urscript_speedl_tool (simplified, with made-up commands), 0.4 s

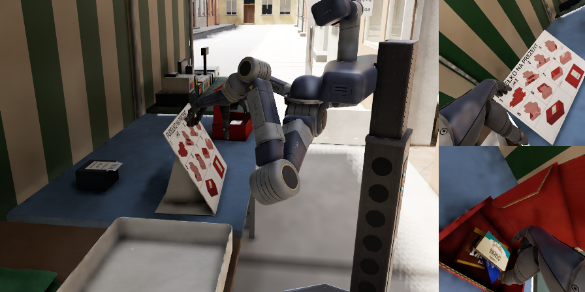R 84 492 2016, 9 93 36, -97 0 24, 48, tips 15 3 125, 15 90 125, 6 43 74, -10 40 66, -22 39 60. L -30 324 1152, -17 98 11, 81 21 -55, 96, tips 15 11 123, 21 -104 125, 4 -104 126, -12 -105 122, -28 -104 102. Base. Camera 1398, 0 31 95, 100 1 0

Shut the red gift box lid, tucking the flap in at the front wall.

right: speedl(in_tool([-0.015, -0.036, -0.037, 0.00, 0.00, 0.00]), a=5)
right: rq_move(126)
right: set_thumb([0.000, 0.000, 0.000])
right: set_index([0.000, 0.000, 0.000])
right: set_middle([0.000, 0.000, 0.000])
right: set_ring([0.000, 0.000, 0.000])
right: set_little([0.000, 0.000, 0.000])
left: speedl(in_tool([0.001, 0.000, 0.000, 0.00, 0.00, 0.00]), a=5)
left: rq_move(0)
left: set_thumb([0.000, 0.000, 0.000])
left: set_index([0.000, 0.000, 0.000])
left: set_middle([0.000, 0.000, 0.000])
left: set_ring([0.000, 0.000, 0.000])
left: set_little([0.000, 0.000, 0.000])
set_base([0.000, 0.000, 0.000])
